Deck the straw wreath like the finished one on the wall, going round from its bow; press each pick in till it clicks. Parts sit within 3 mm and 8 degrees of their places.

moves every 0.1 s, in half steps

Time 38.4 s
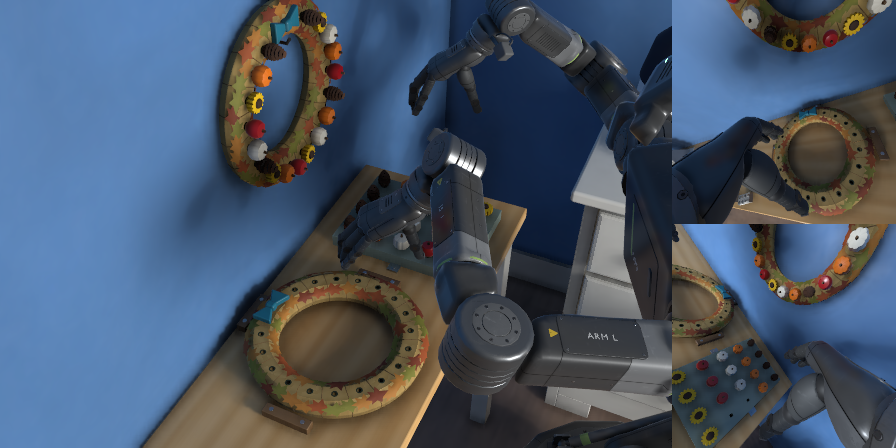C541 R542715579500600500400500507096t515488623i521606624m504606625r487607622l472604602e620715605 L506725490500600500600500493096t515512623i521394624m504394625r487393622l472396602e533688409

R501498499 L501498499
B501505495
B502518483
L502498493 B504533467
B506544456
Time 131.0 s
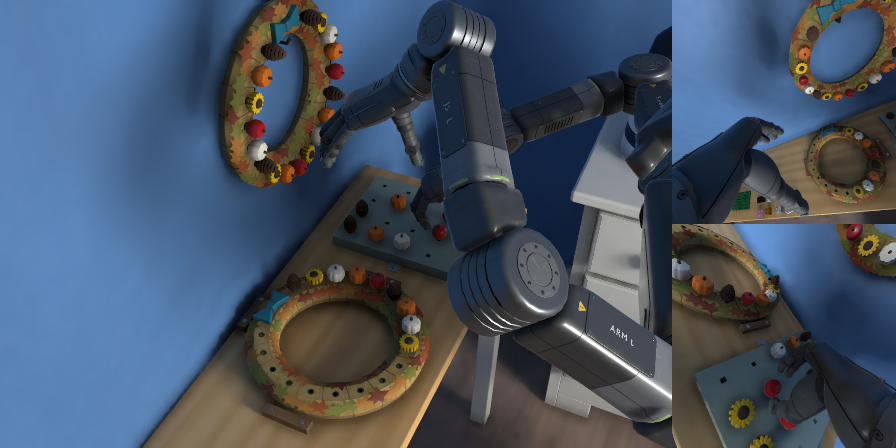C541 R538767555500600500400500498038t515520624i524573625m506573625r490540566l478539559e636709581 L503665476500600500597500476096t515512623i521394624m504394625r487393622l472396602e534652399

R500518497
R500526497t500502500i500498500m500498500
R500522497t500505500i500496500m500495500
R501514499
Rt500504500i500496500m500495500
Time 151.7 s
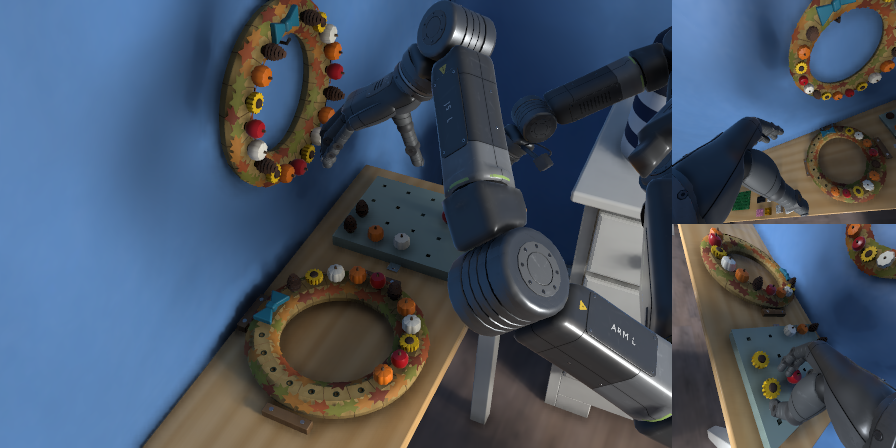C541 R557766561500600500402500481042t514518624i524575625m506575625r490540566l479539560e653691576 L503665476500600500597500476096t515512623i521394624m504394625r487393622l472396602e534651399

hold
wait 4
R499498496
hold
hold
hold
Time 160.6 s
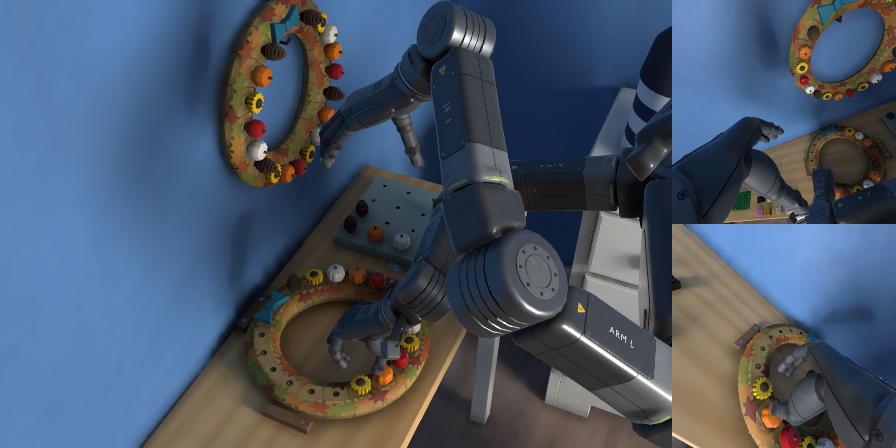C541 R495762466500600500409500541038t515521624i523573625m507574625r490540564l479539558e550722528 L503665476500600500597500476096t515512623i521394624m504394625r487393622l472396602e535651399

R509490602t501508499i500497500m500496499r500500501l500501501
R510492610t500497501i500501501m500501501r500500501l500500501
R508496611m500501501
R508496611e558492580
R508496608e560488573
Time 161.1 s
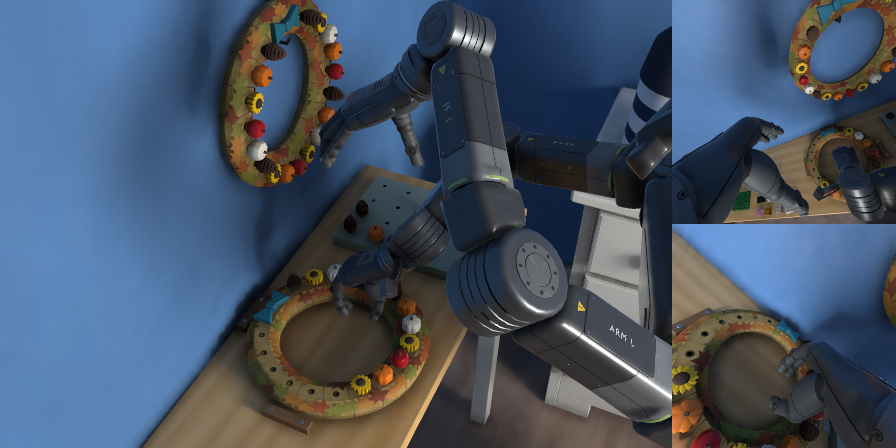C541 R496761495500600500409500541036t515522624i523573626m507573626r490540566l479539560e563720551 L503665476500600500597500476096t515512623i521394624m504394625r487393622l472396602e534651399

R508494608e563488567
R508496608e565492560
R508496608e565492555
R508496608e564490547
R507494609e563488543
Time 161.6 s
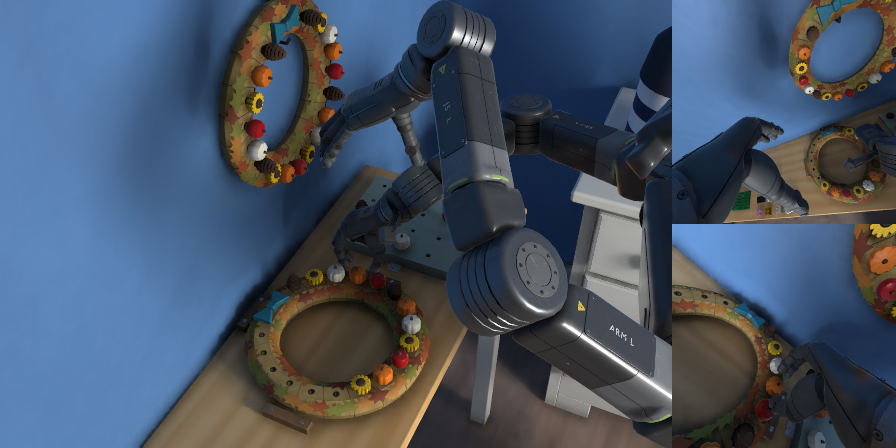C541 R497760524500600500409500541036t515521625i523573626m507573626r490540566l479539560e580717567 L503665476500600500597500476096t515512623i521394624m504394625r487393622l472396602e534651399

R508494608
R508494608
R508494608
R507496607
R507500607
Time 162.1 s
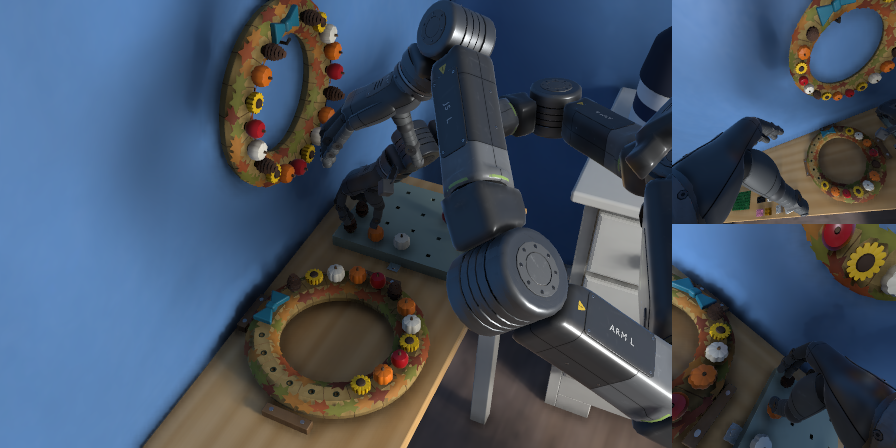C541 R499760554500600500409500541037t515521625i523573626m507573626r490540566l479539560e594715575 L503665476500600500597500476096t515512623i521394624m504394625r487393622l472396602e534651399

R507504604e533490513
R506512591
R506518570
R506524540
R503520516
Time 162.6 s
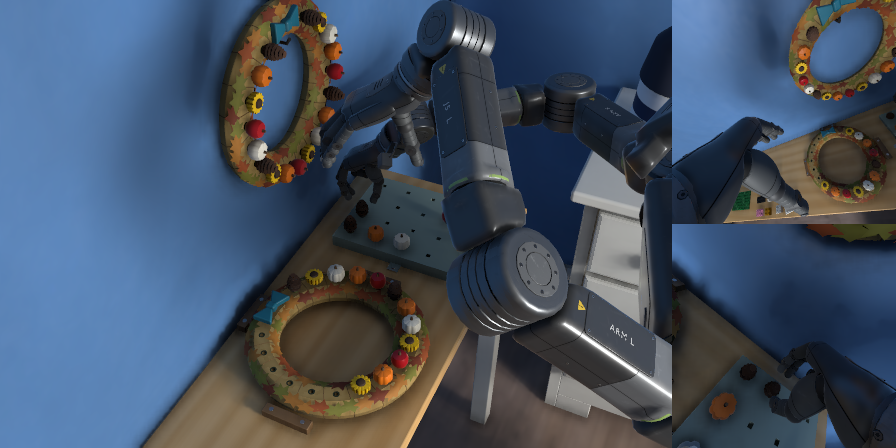C541 R500764575500600500409500541037t515521625i523573626m507573626r490540566l479539560e600715577 L503665476500600500597500476096t515512623i521394624m504394625r487393622l472396602e534651399

R501510501
hold
hold
R500502497
R500510497
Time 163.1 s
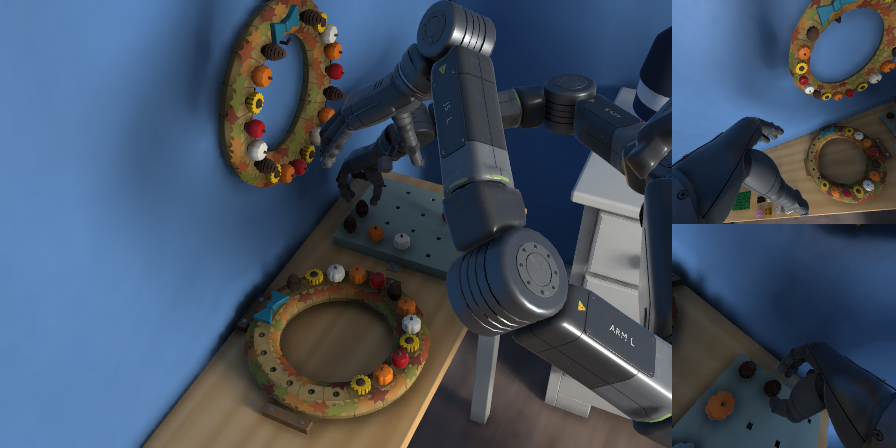C541 R500766576500600500409500541037t515521625i523573626m507573626r490540566l479539560e600715577 L503665476500600500597500476096t515512623i521394624m504394625r487393622l472396602e534651399

R499520496
R499524496t500503500i500496500m500497500
R500522497t500506500i500493500m500494500
R501514499
R501504499t500505500i500493500m500494500
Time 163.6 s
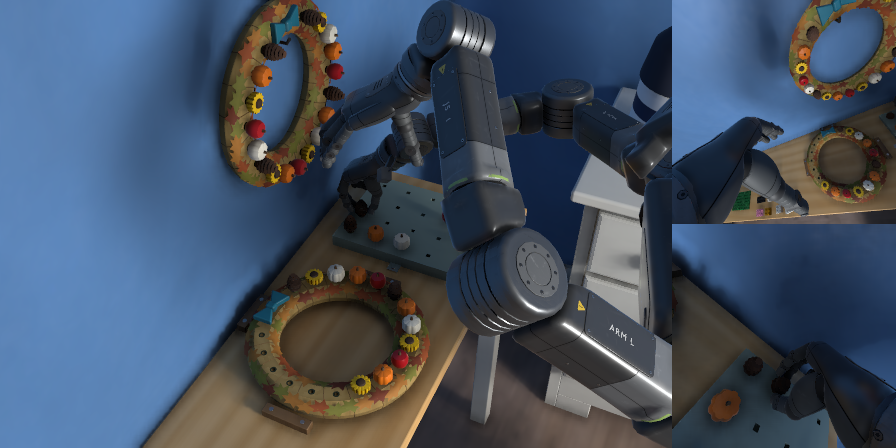C541 R499772576500600500409500541026t515526625i523567626m507568626r490540566l479539560e600718577 L503665476500600500597500476096t515512623i521394624m504394625r487393622l472396602e534651399

Rt500505500i500493500m500494500
Rt499500500i500495500m500499500
R501496499t501511497i499495498m499495498r500500499l500500499
R501486499t502522492i499491496m499491495r500500497l501500497
R501470499t503527491i498489496m499489495
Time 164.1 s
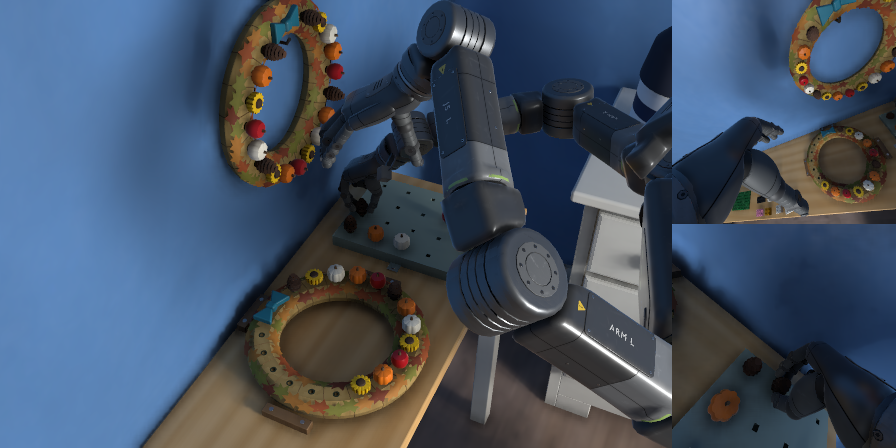C541 R499771576500600500409500541022t515528624i524563626m506565625r490540565l479539558e600717577 L503665476500600500597500476096t515512623i521394624m504394625r487393622l472396602e534651399

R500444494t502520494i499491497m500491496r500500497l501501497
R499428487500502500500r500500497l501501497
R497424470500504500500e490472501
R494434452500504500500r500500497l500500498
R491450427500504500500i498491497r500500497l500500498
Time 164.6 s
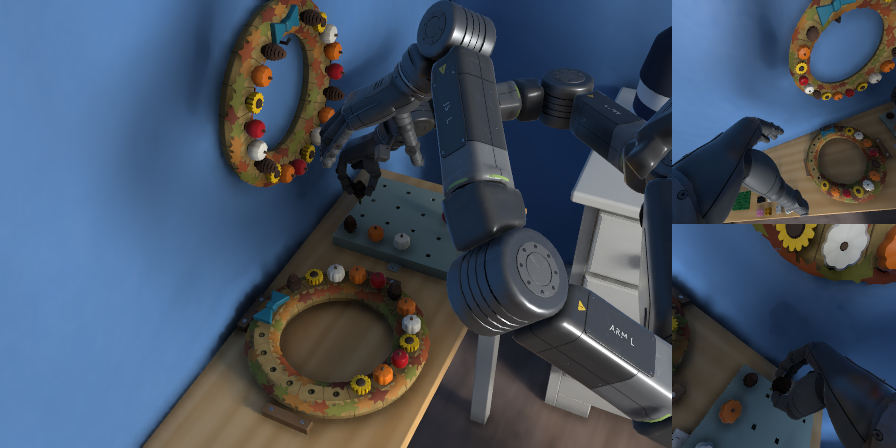C541 R498754568500600500410500543021t515529624i524563625m506566625r490540560l479540554e598712577 L503665476500600500597500476096t515512623i521394624m504394625r487393622l472396602e534651399

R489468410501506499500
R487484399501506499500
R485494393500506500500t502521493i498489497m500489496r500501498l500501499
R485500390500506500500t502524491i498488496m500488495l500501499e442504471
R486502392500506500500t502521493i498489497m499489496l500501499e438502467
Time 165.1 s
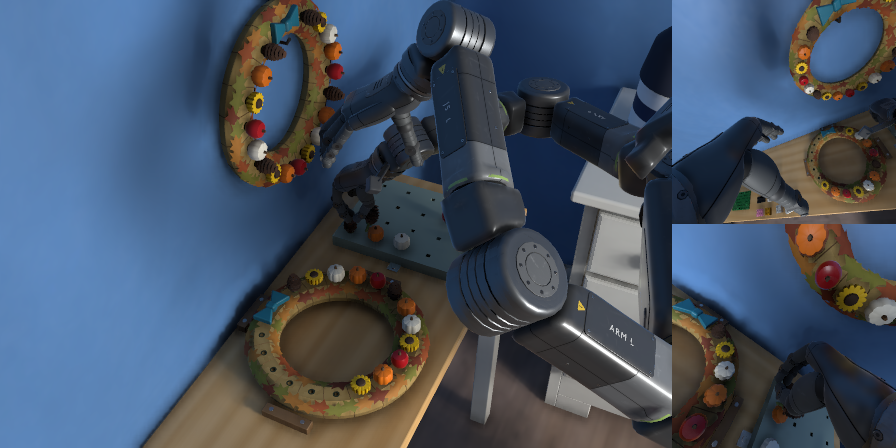C541 R495752542500600500412500548000t516545619i522555623m506556621r491541557l479541552e586713571 L503665476500600500597500476096t515512623i521394624m504394625r487393622l472396602e534651399

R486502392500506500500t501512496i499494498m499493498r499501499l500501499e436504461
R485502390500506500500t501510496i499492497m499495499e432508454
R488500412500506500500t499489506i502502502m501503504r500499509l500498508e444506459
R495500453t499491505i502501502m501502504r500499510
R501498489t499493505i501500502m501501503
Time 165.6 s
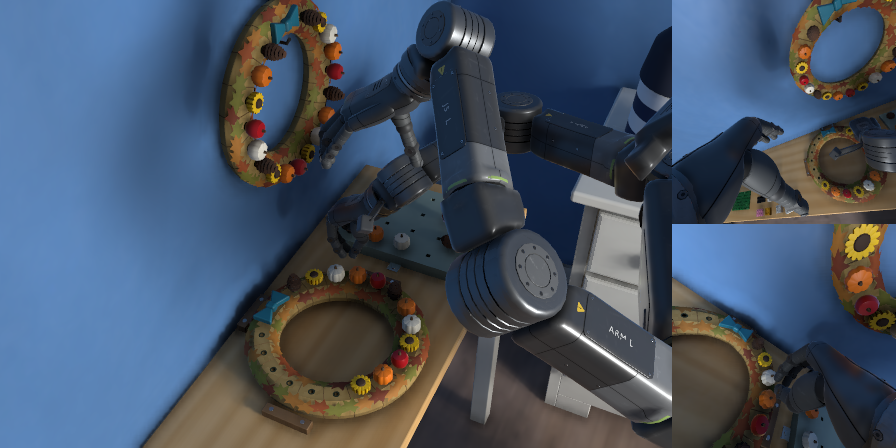C541 R492753521500600500415500552001t515540623i524556625m506556624r490540563l478539557e572714562 L503665476500600500597500476096t515512623i521394624m504394625r487393622l472396602e535651399

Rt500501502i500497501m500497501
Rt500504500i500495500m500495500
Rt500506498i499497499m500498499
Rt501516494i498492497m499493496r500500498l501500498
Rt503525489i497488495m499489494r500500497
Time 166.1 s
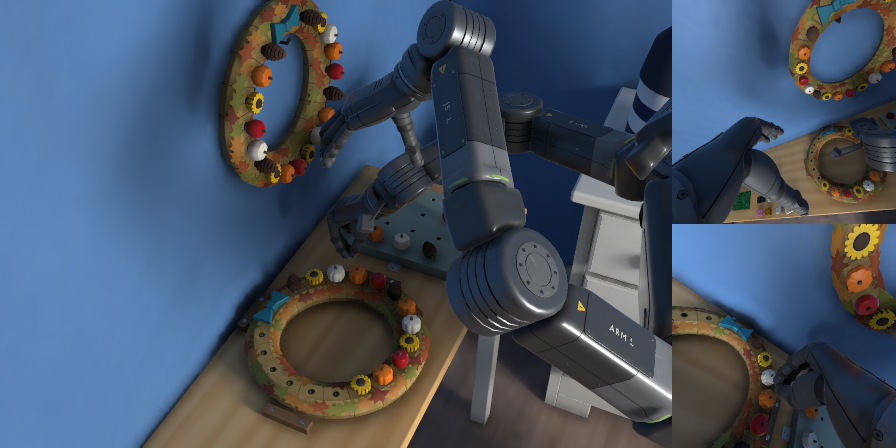C541 R492753522500600500415500552000t515544623i523552625m506552624r490540565l479539559e572714562 L503665476500600500597500476096t515512623i521394624m504394625r487393622l472396602e535651399

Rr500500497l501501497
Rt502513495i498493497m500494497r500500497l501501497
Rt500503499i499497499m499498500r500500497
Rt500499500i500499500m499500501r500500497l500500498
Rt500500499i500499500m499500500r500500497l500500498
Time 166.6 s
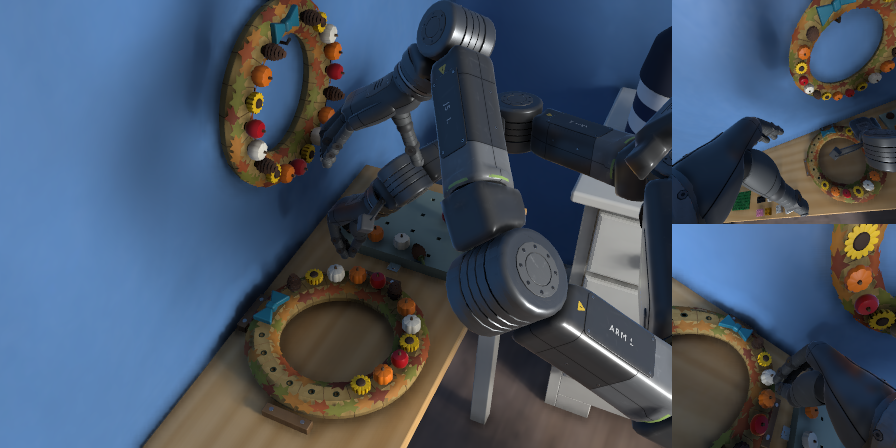C541 R492753522500600500415500552000t515544624i524552626m506551625r490540561l479540555e572714562 L503665476500600500597500476096t515512623i521394624m504394625r487393622l472396602e535651399

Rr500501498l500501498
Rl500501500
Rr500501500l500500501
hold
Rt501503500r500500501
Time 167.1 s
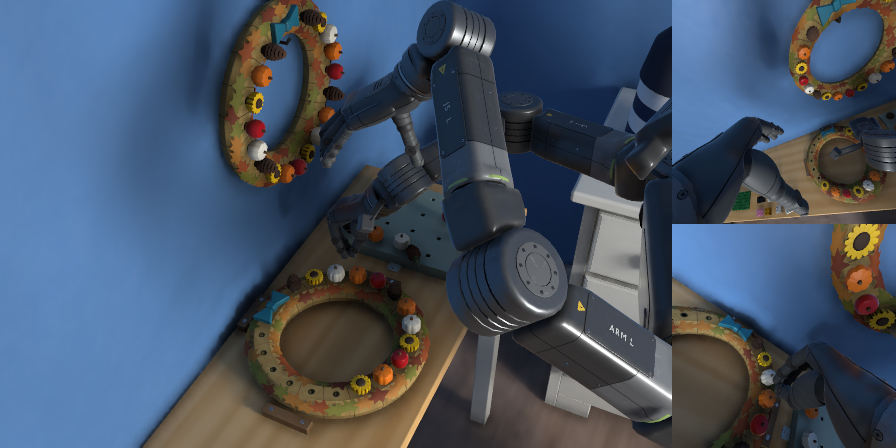C541 R492753522500600500415500552000t515543623i524552626m505551625r490541560l478540554e572714562 L503665476500600500597500476096t515512623i521394624m504394625r487393622l472396602e535651399

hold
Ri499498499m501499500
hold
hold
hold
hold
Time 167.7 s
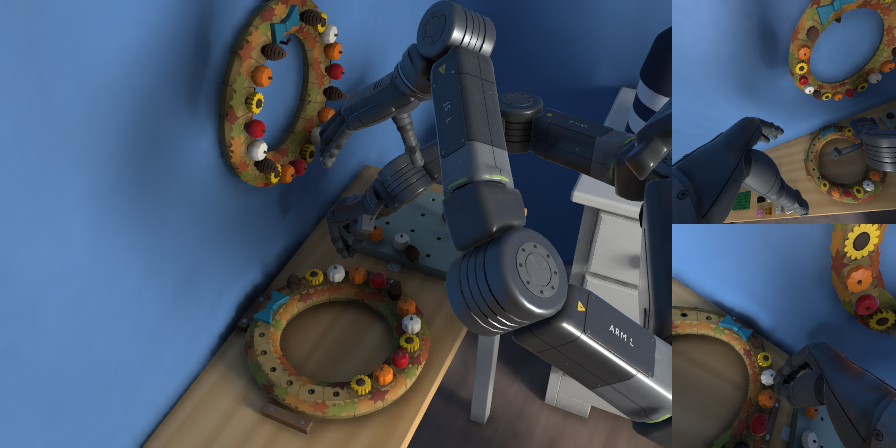C541 R492753522500600500415500552000t516543624i524552625m506552625r490541560l478540555e572714562 L503665476500600500597500476096t515512623i521394624m504394625r487393622l472396602e535651399

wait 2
R504498499499498501500
R507498502499496501500t500497500i500503500m500503500r500500501l500500501
R511498506496494501500t500486501i501512501m500513501r500499503l501499502
R516498509493490504500t500478501i501518501m501521501r500498504l500499504
R525500516488486505500t500480500i500517500m500518500l500499504
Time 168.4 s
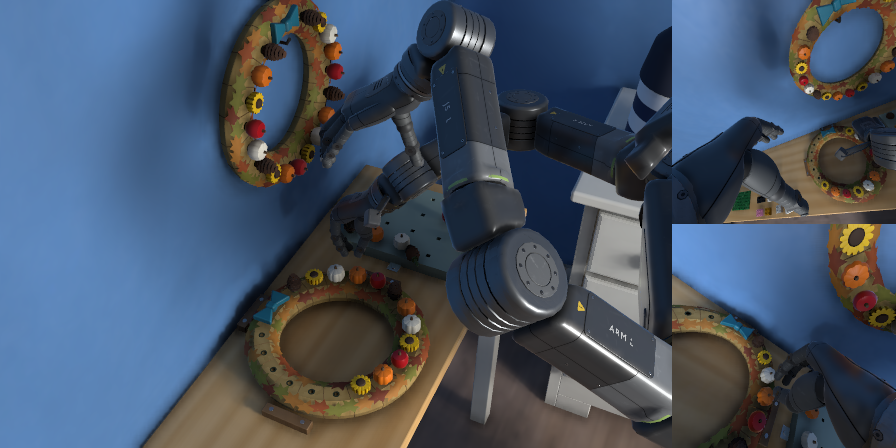C541 R494753523499600497412500548015t516532625i524562626m507563626r490540563l479539557e576714565 L503665476500600500597500476096t515512623i521394624m504394625r487393622l472396602e535651399

R530502519484480506500i499511499r500500502l500500502
R534502523483476508500r500501502l500500501
R540502526481474509500
R542502529478474509500
R544504531478472509500t499500500
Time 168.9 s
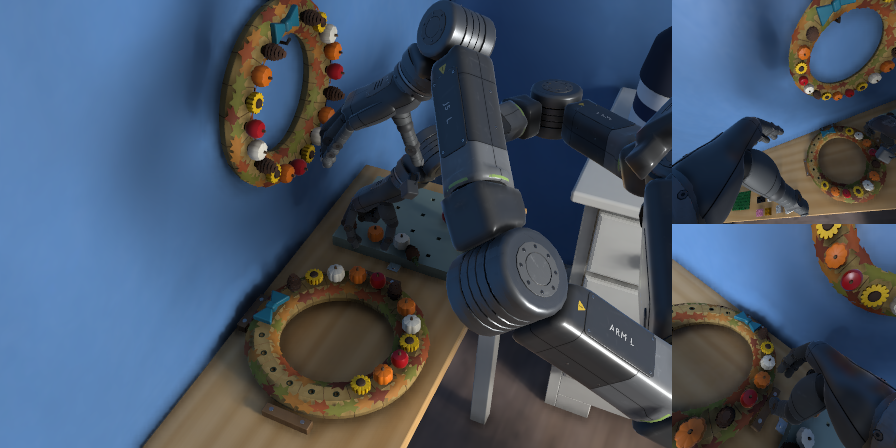C541 R503754529495598480404501528038t516520624i523573625m507573625r490540566l478539559e596716575 L503665476500600500597500476096t515512623i521394624m504394625r487393622l472396602e534651399

R544504531478470509500
R544504528478470509500
R544506531477470510500
R542508529477472510500
R541510531478472509500
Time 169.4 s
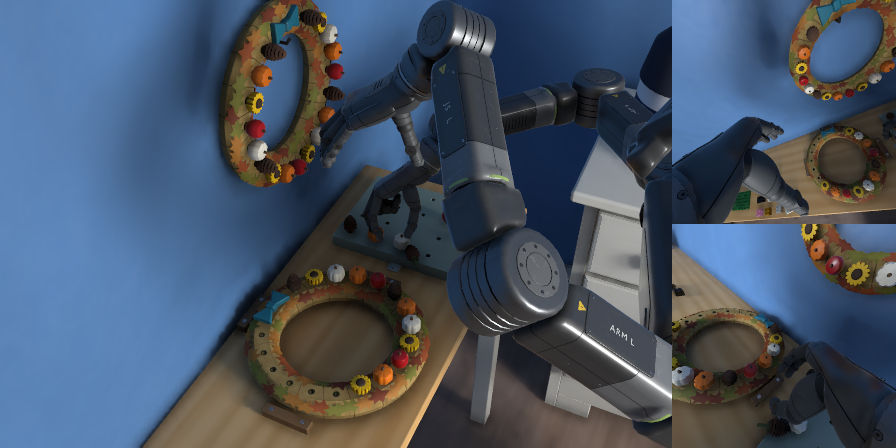C541 R515756537495591459400495502038t515520624i523573625m506573625r490540566l478539559e616715581 L503665476500600500597500476096t515512623i521394624m504394625r487393622l472396602e534651399

R541512528478472509500
R537516523480472510500
R530518519481476509500
R522520513487482506500
R515520505493488504500
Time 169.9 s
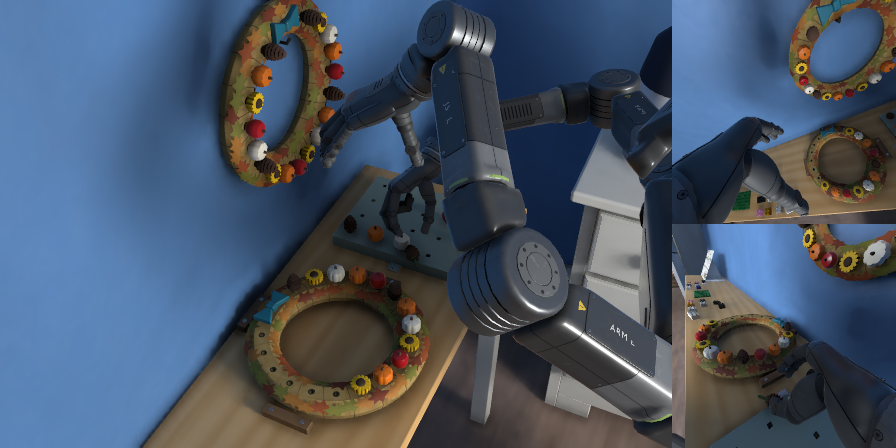C541 R523761544499583444402487482038t515520624i523573625m506573625r490540566l478539559e623716581 L503665476500600500597500476096t515512623i521394624m504394625r487393622l472396602e534651399

R510520499
R506516497
R503510495
R500506494
hold
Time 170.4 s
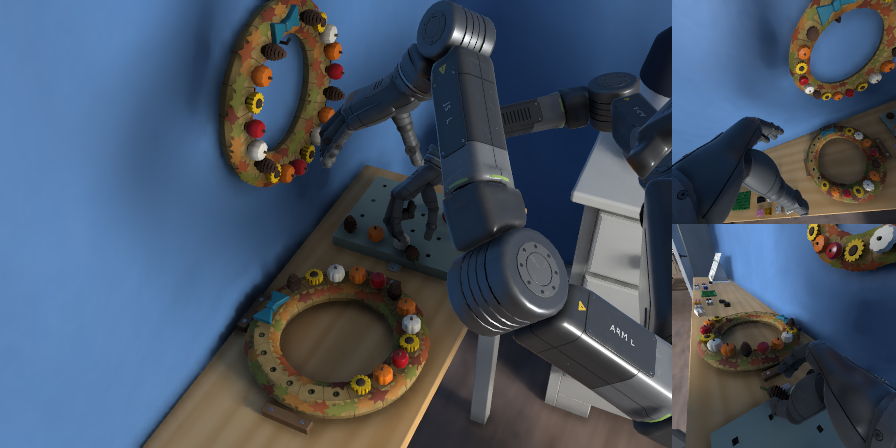C541 R524765543500582442403486480038t515520624i523573625m506573625r490540566l478539559e623718581 L503665476500600500597500476096t515512623i521394624m504394625r487393622l472396602e534651399

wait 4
R501496499
R503496500
hold
hold
hold
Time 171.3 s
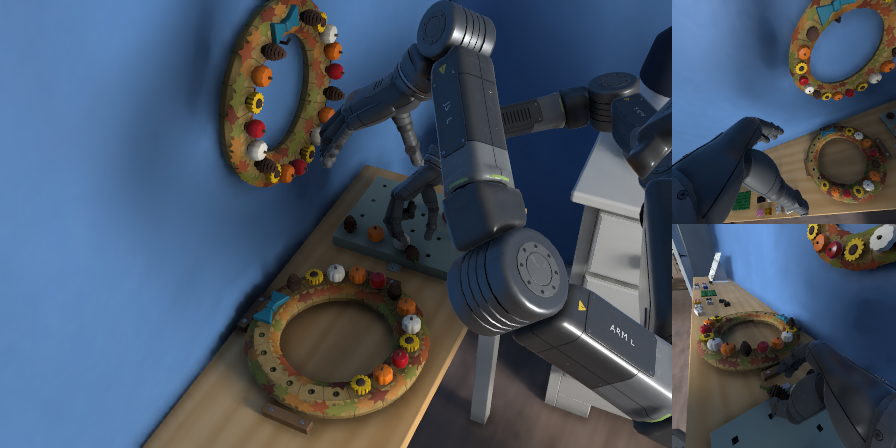C541 R524765544500582443403486480038t515520624i523573625m506573625r490540566l478539559e623718581 L503665476500600500597500476096t515512623i521394624m504394625r487393622l472396602e534651399

R502502496
R500508494
R499518493497500500500
R496526493e489504499
R496530493e490508498
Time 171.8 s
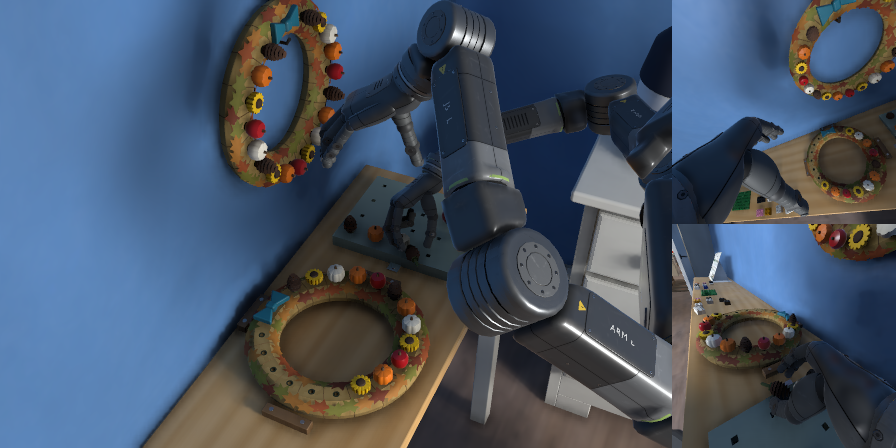C541 R524770543500581441403486480038t515520624i523573625m506573625r490540566l478539559e622719580 L503665476500600500597500476096t515512623i521394624m504394625r487393622l472396602e534651399

R496526493t500502500i500498500m500497500
R499520493t500504500i500495500m500495500
R500512494t500504500m500495500
R502506496t500504500i500495500m500495500
Rt500503500i500495500m500495500
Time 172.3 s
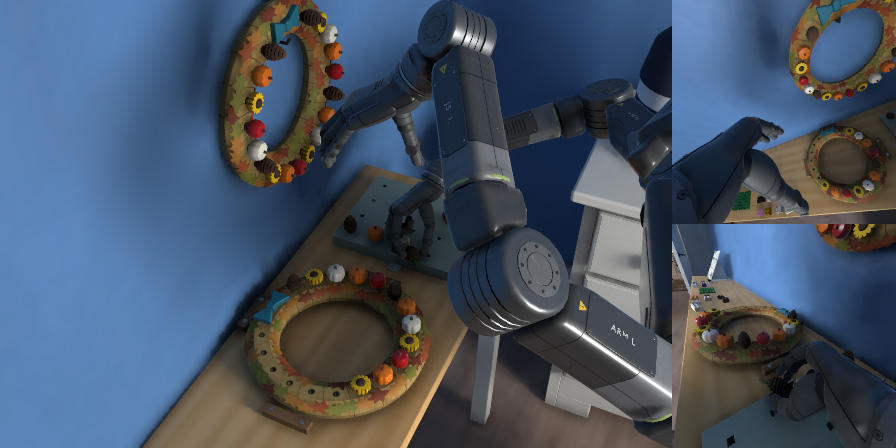C541 R523773542500581442403485480027t515525624i523568625m506567625r490540566l478539559e621721580 L503665476500600500597500476096t515512623i521394624m504394625r487393622l472396602e534651399

Rt500503500i500495500m500495500
Rt500503500i500495500m500495500
R502498496t500499500i501500500m500499500
R504492496t501510498i500496499m500495498r500500499l501500499
R503476497t502521494i499491497m499490496r500500497l501500497
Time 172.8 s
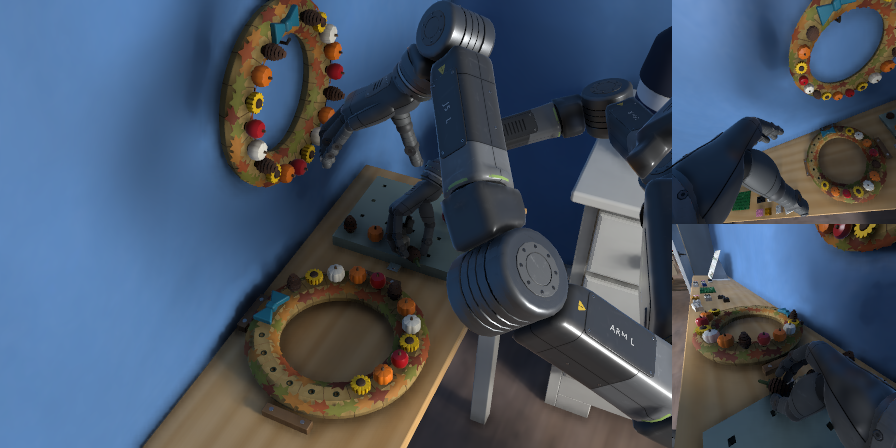C541 R523773542500581442403486480023t515526624i524564625m507564626r490540565l479539559e621721580 L503665476500600500597500476096t515512623i521394624m504394625r487393622l472396602e534651399

R502460496500500500500t503529490i498487495m499487494
R499448493505496506500t502526491r500500497
R498446486512492511500t503527490i498486495m499485493r500500497l501501498
R491448475516488515500l501501498
R488456465519488515500r500500497l500501498
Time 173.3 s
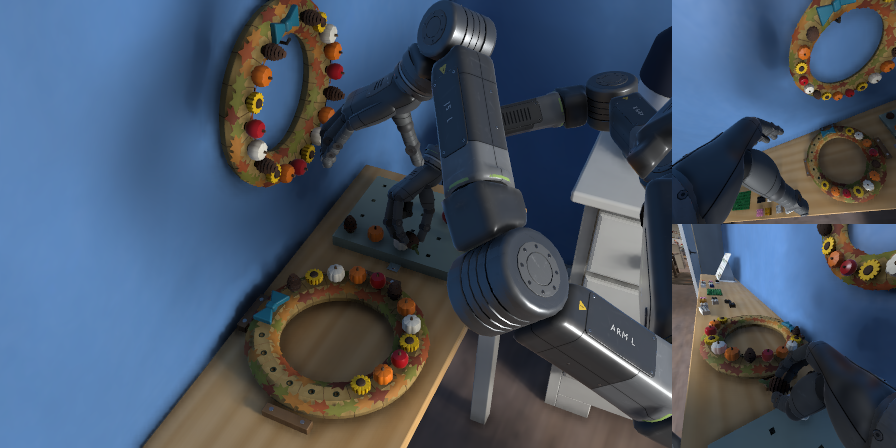C541 R522761539497586449406480473020t515528624i524563625m505564625r491540561l479540555e622717581 L503665476500600500597500476096t515512623i521394624m504394625r487393622l472396602e534651399

R481464452522486518500r500500497l500500498
R478472442524484521500
R475480433526482523500r499501498l500501498
R473484431527482524500e462502497
R473490431526482523500
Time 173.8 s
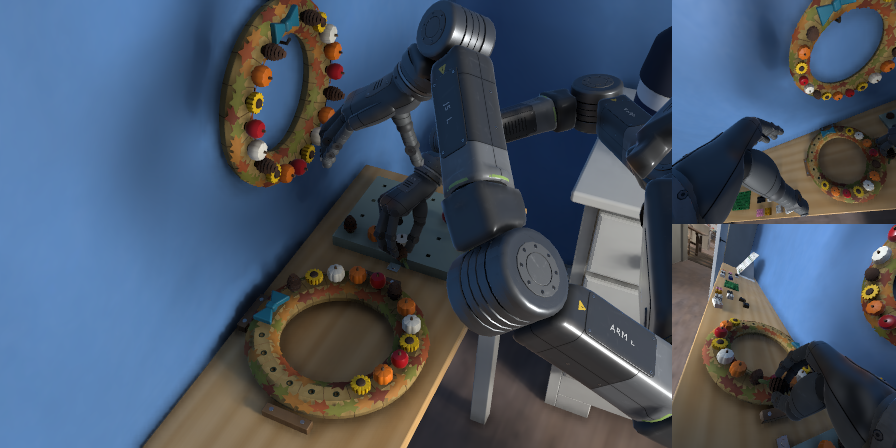C541 R515755524485594468417471453020t515528624i524563625m505564625r490541557l479541552e615718580 L503665476500600500597500476096t515512623i521394624m504394625r487393622l472396602e534651399

R474494429526482523500t502526491r500501499l500501499
R473498428527482524500
R473498428526482525500
R473496428526482525500r500501499
R474496429527482524500
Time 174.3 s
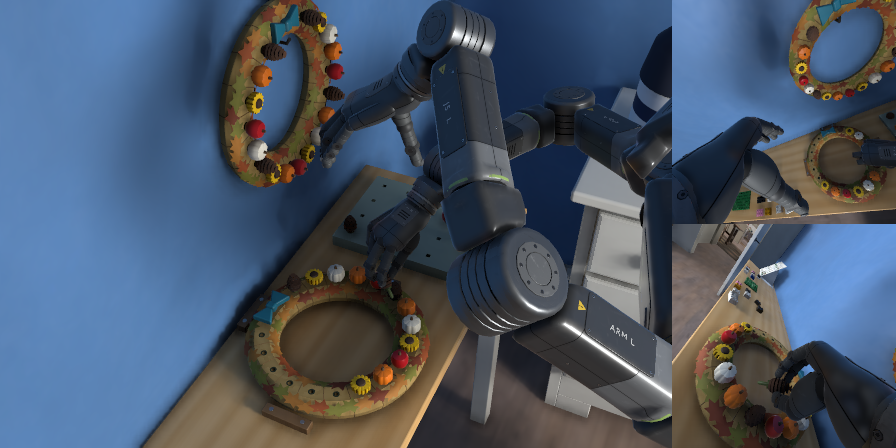C541 R507755506468594486433467433019t515528624i524562625m505563625r490542556l478542551e601721576 L503665476500600500597500476096t515512623i521394624m504394625r487393622l472396602e534651399

R473498431527482524500
R473498431527482524500
R474498429527482524500e438512470
R473500431527482524500
R473500431527482524500
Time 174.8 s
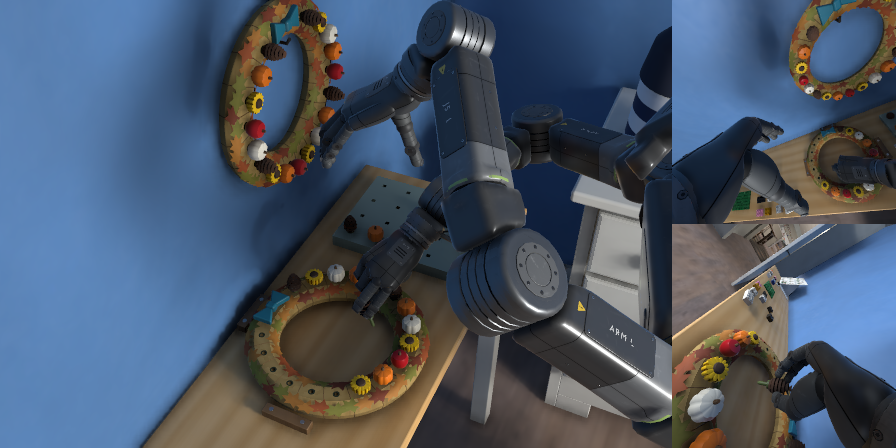C541 R499755488449586502453473416019t515528624i524562625m505563625r490542556l478542551e585725568 L503665476500600500597500476096t515512623i521394624m504394625r487393622l472396602e534651399

R473500431527482524500
R475500431526482523500
R474502432526482523500
R473502431527482524500
R474506432527482524500
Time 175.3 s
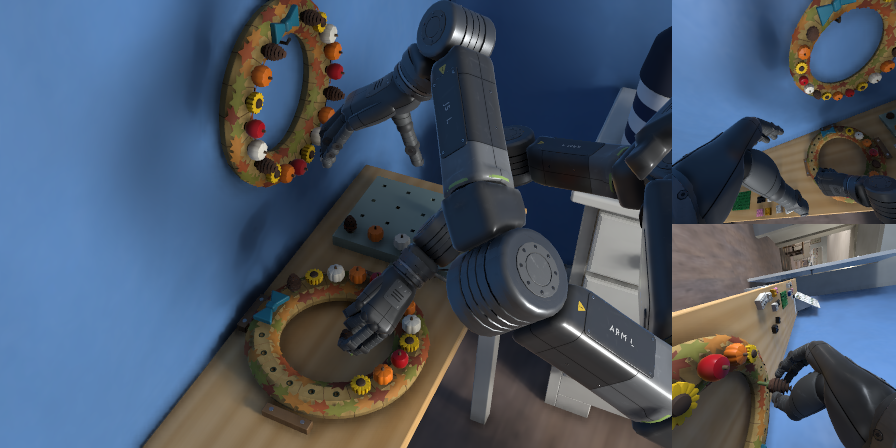C541 R492756472432573510470485406019t514528624i524562625m505563625r490542556l478542551e571729556 L503665476500600500597500476096t515512623i521394624m504394625r487393622l472396602e535651399

R475508436526484523500
R478512442523484522500
R483516454518488517500
R489522467512492511500
R494518481507494507500
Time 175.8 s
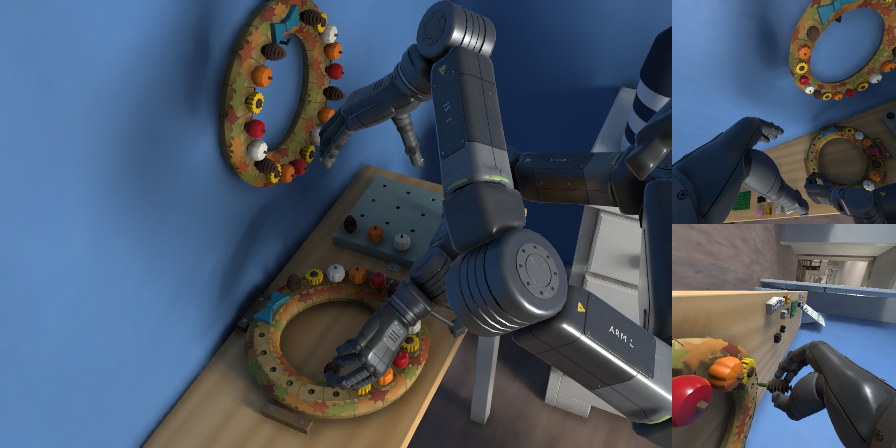C541 R486759459420558513483499401018t515529624i524561624m505563625r490542556l478542551e562732545 L503665476500600500597500476096t515512623i521394624m504394625r487393622l472396602e535651399

R499514493
R501506499500500500500
hold
hold
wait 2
R501498501
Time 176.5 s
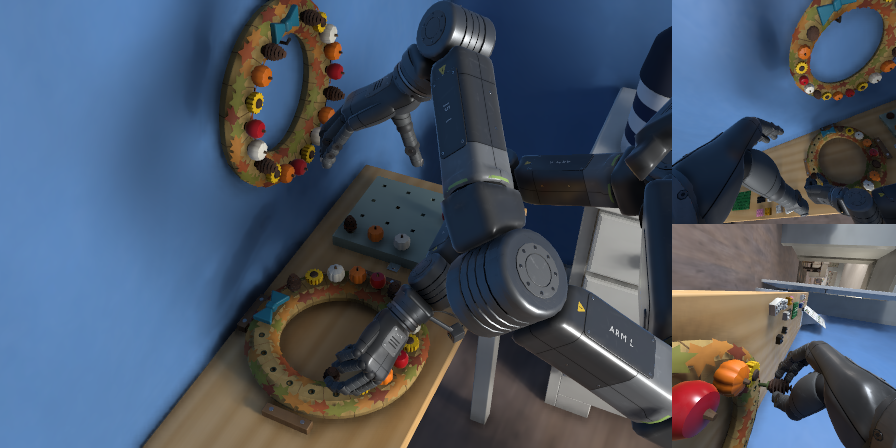C541 R485761458419557513484500401018t515529624i524561624m505563625r490542556l478542551e562733544 L503665476500600500597500476096t515512623i521394624m504394625r487393622l472396602e535651399

Rt503527490i497489497m501486494r500501500
hold
hold
R503498500499500499500
R503498500495500497500
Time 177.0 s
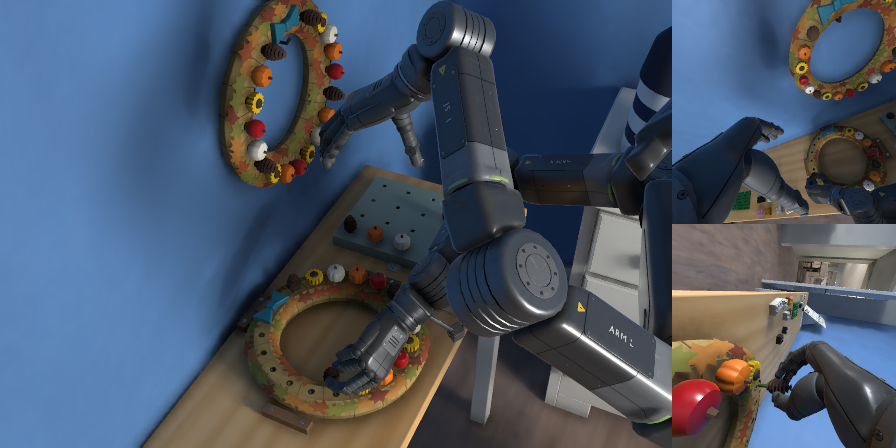C541 R486762458420558512484499401019t515529624i524561625m506563625r490543556l478542551e563733545 L503665476500600500597500476096t515512623i521394624m504394625r487393622l472396602e534651399

R503498500492500494500
R503500500491500492500e500490506
R503498500491500492500
R503500500492500494500
R503500500493500493500
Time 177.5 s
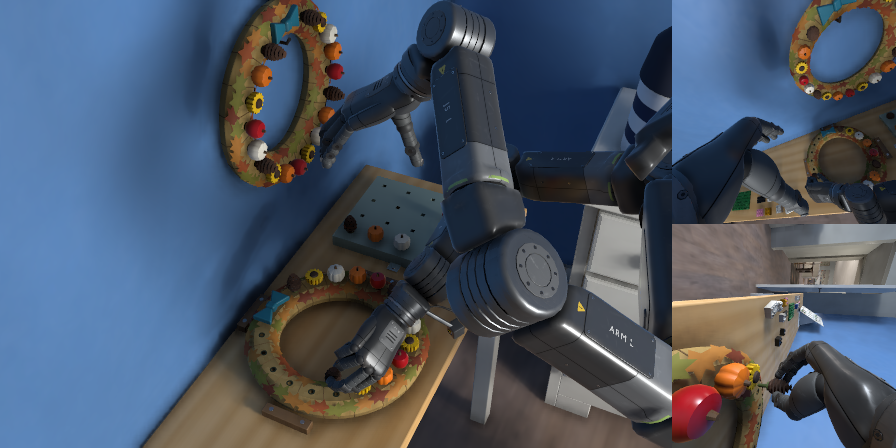C541 R486762458423563508484493402019t515529624i524561625m506563625r490543556l478542551e563732546 L503665476500600500597500476096t515512623i521394624m504394625r487393622l472396602e535651399

R503500500492500491500
R503498500491500492500
R503500500492500494500
R503502500493500495500
R503504500
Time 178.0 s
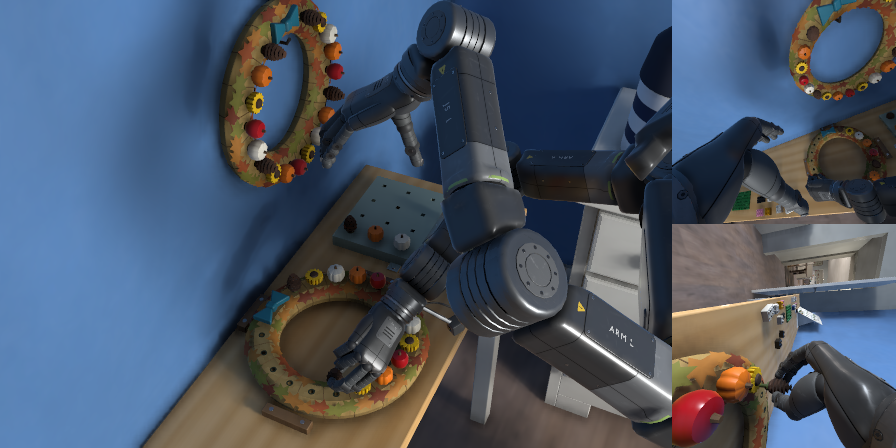C541 R487763458428569503483487402019t515529624i524561625m506563625r490543556l478542551e564731547 L503665476500600500597500476096t515512623i521394624m504394625r487393622l472396602e535651399

R503504500
R501506499
R501506499
R501506499
R501506499
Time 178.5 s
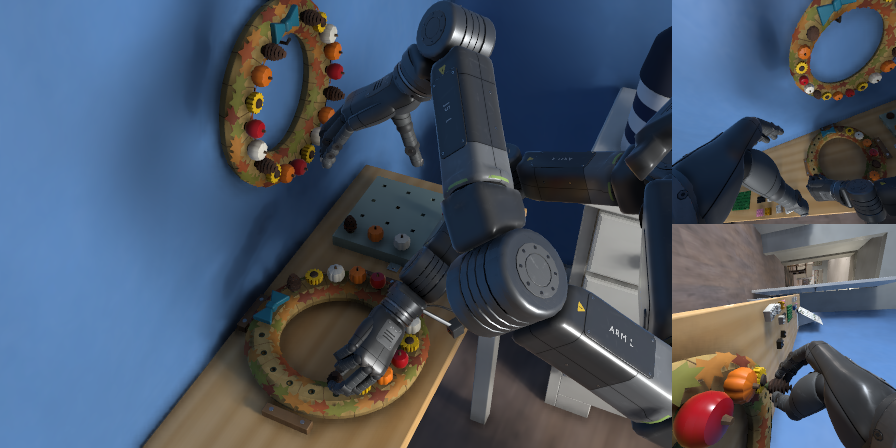C541 R487765458428569503483487402019t515529624i524561625m506563625r490543556l478542551e564733547 L503665476500600500597500476096t515512623i521394624m504394625r487393622l472396602e535651399

R501506499
R501506499
R501504499
R501506499
R501506499
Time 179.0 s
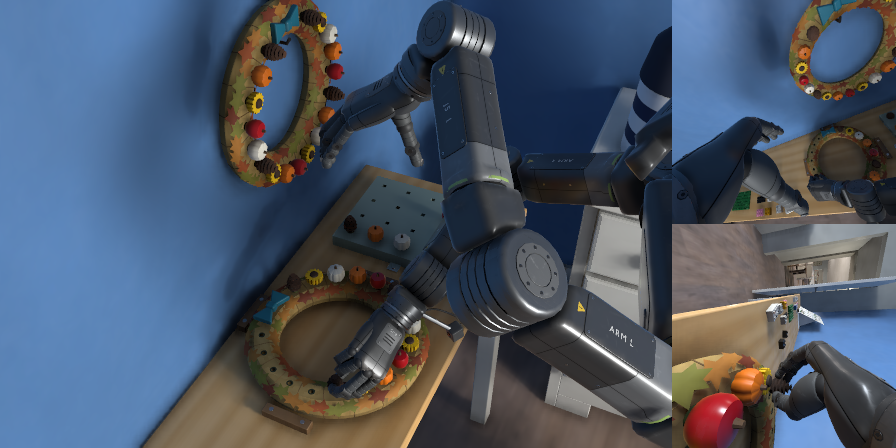C541 R487767458428569503483487402019t515529624i524561625m506563625r490543556l478542551e565734547 L503665476500600500597500476096t515512623i521394624m504394625r487393622l472396602e535651399

R501506499
R501506499
R501506499
R501504499
R503506500
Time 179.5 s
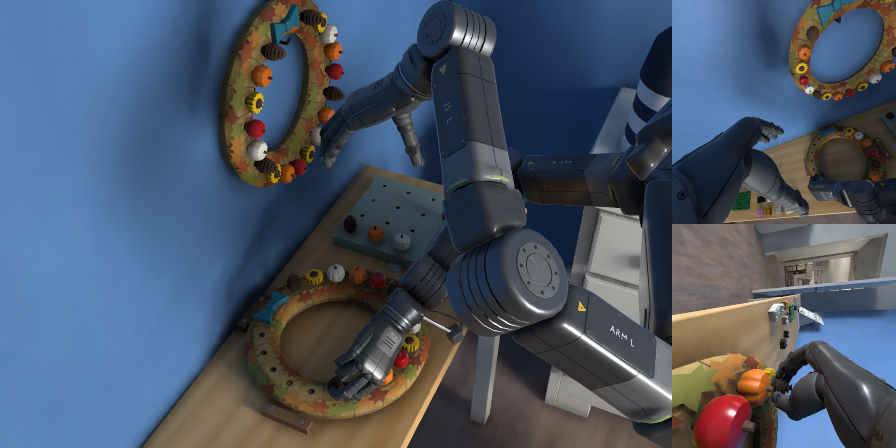C541 R487768458427569503484486402019t514529624i524561625m506564625r490543556l478542551e565735546 L503665476500600500597500476096t515512623i521394624m504394625r487393622l472396602e535651399

R501498499
hold
R500498500
hold
hold
hold
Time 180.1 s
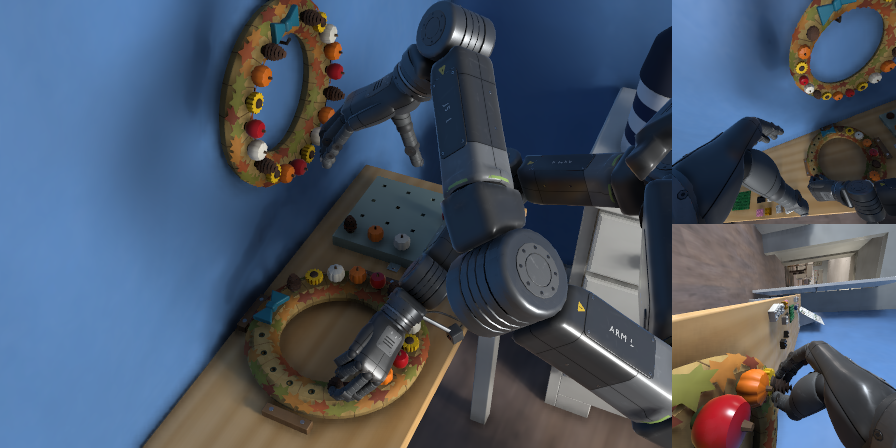C541 R487768458428569503483487402019t514529624i524561625m506564625r490543556l478542551e565735546 L503665476500600500597500476096t515512623i521394624m504394625r487393622l472396602e534651399

R501504501
R501508501
R501510499
R500514500
hold
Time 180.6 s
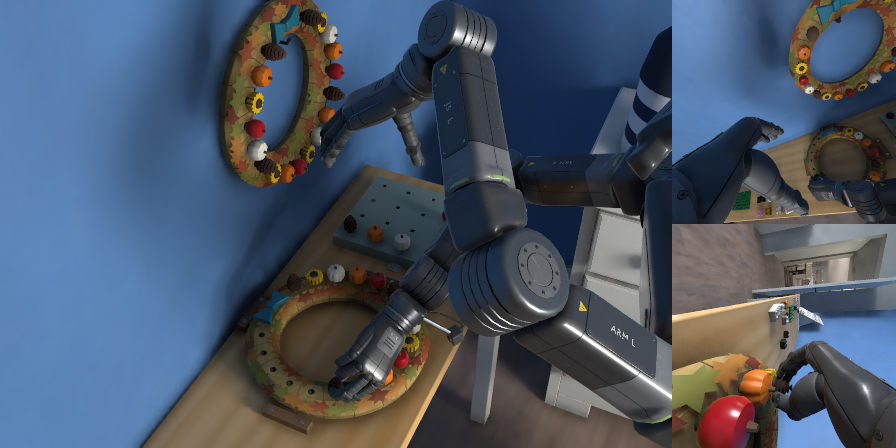C541 R487769458427568502484486402019t514529624i523561625m506564625r490543556l478542551e565736546 L503665476500600500597500476096t515512623i521394624m504394625r487393622l472396602e534651399

hold
R500504500t504520493i499492497m499488495
R501498501t501507498i499497499m500496498
R500498500t500499500i500501500m500501500
R500496500
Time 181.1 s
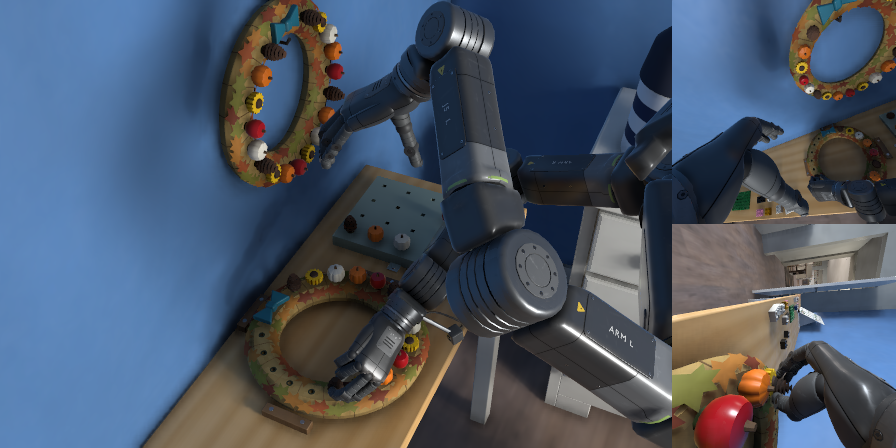C541 R487769458428569503483486402022t514527624i524562625m506565625r490543556l478542551e565735546 L503665476500600500597500476096t515512623i521394624m504394625r487393622l472396602e534652399

R503488500t500499500i500501500m501501500
R501476501t500499500i500502500m500501500
R501468504500502500500t500496500i500505500m500505500
R505466512499504499500t500497500i499505500m500504500r500499502l500499501
R514470533495510491500t501493500i500510500m500508500r500498504l500500503
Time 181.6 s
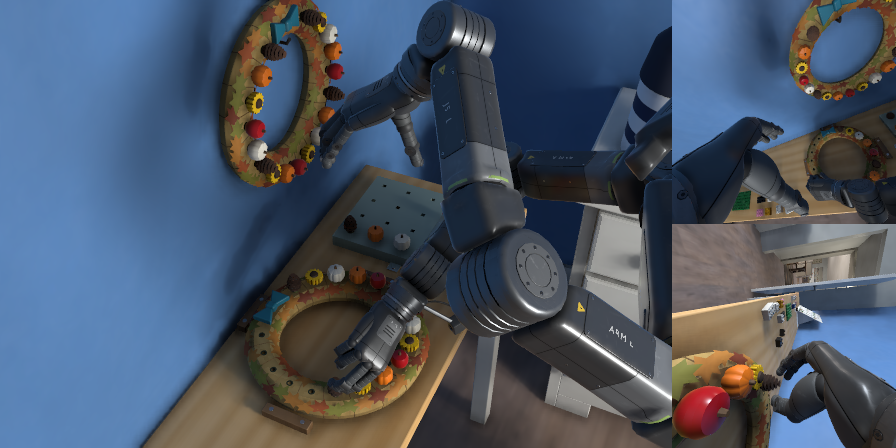C541 R487763460429570504481486403030t514524624i523568625m506569626r490542557l478541552e565732548 L503665476500600500597500476096t515512623i521394624m504394625r487393622l472396602e535651399

R522476555491518487500t501494500i500508500m500507499r500499503l500499504
R529482574488524484500r500499506
R532488584488526481500m500502500l501497504
R532490590487528479500r500499505l501498503
R532492590487530479500r500500502l501499503
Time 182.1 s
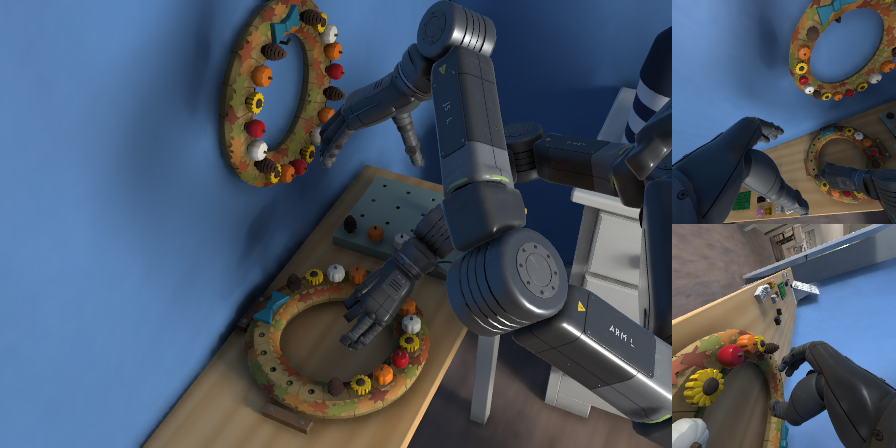C541 R495760482443581510457481412042t515518624i524575625m506576625r490540565l479539558e575730560 L503665476500600500597500476096t515512623i521394624m504394625r487393622l472396602e535651399

R532494590487530479500r500500502e556478547
R532494590487528479500l500500502
R532494590487528479500l500500501
R530494591487530479500
R531494588487530479500
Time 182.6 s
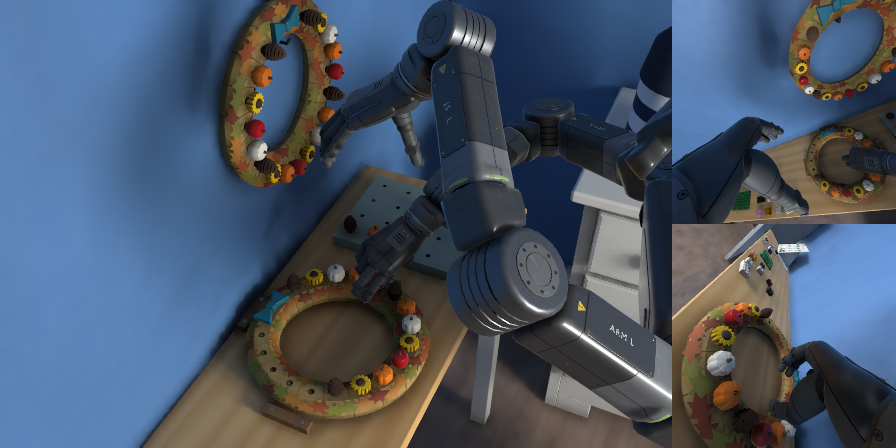C541 R503759507463592512432482429042t515518624i524575625m506575625r490541566l479539559e591724572 L503665476500600500597500476096t515512623i521394624m504394625r487393622l472396602e534651399

R532494590487528479500
R532494590487528479500
R530494591488528478500
R530494591488528478500
R529496589487528479500
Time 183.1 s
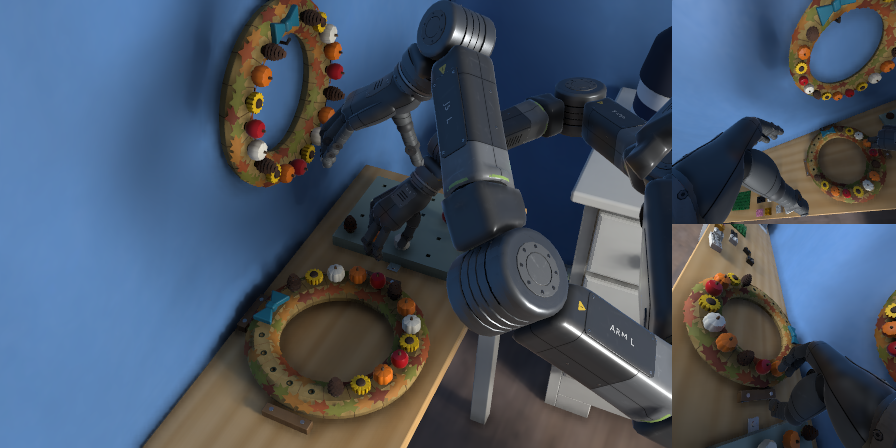C541 R512758531484598508413490451042t515518624i524575625m506575625r490541566l479539559e606718578 L503665476500600500597500476096t515512623i521394624m504394625r487393622l472396602e534651399

R530502591487530479500e546476512
R531512585488528481500e541480509
R525522569491524484500
R517530549492518488500
R510530526496510493500
